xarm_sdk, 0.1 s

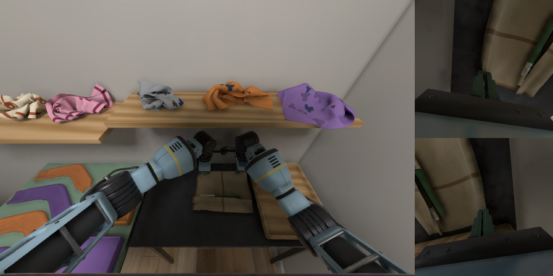R 560 -150 47, 5 0 -100, 100 -3 5, 1. L 556 13 48, 4 1 -100, -100 0 -4, 6. Base. Head 0 42. Camera 166 0 620, 74 0 -67, 0 -100 0
right.set_servo_cartesian([559.6, -149.6, 47.1, 177.4, -0.3, 88.5])
right.set_gripper_position(10)
left.set_servo_cartesian([555.6, 13.1, 47.7, -177.4, 0.7, -89.7])
left.set_gripper_position(47)
base.move(0.0, 0.0, 0.0)
head.move(0.0, 42.0)

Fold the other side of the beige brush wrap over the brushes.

right.set_servo_cartesian([554.4, -149.6, 56.6, 176.4, -0.4, 88.5])
right.set_gripper_position(23)
left.set_servo_cartesian([551.1, 12.7, 55.6, -176.5, 0.7, -89.7])
left.set_gripper_position(44)
base.move(-0.1, 0.0, 0.0)
